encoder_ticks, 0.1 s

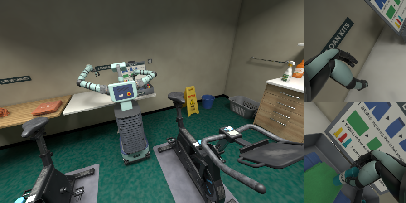R joints 85 83 -51 125 93 -89 89, 530 -218 202, 12 1 -99, 99 9 12, 23, tips 13 20 104, 18 55 105, 4 56 105. L joints 100 90 -52 94 126 -83 32, 570 312 353, 16 -8 -98, -89 41 -18, 50, tips 13 -8 104, 18 -71 105, 3 -70 105. Torso joints 160. Base. Camera -1497 47 822, 86 -23 -46, -30 -95 -8
3010,2987,1470,3475,3101,1030,3055,23,13,20,104,18,55,105,4,56,105,3190,3077,1453,3112,3482,1103,2411,50,13,-8,104,18,-71,105,3,-70,105,160,0,0,2048

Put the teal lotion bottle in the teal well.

2993,3009,1477,3468,3100,1051,3031,7,14,33,101,18,48,103,4,51,103,3190,3077,1453,3113,3482,1103,2412,50,13,-8,104,18,-71,105,3,-70,105,160,0,0,2048
